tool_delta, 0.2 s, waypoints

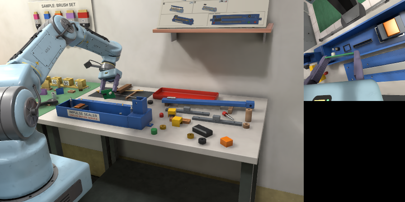R -226 350 1078, -18 75 -64, -80 26 54, 66. Base. Camera 454, -2 35 94, 100 5 0

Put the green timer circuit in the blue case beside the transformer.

R508532531493512474492 B500500500
